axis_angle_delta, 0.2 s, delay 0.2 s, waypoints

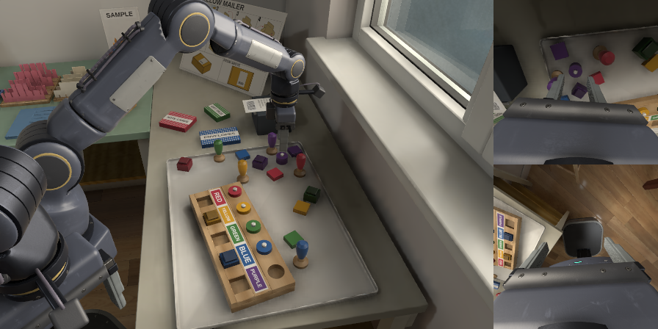R 373 56 251, 0 0 -100, 0 -100 0, 110. L 205 726 78, 0 0 -100, 65 -76 0, 44. Base. Camera 680 20 688, -50 59 -63, 77 64 -2

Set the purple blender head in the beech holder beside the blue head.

right position: 0.0 0.1 0.0; rotation: 0.54 -0.84 0.05 0.1
left position: 0.0 0.0 -4.2; rotation: 0.40 0.89 0.22 0.4
base: 0.0 0.0 -0.1
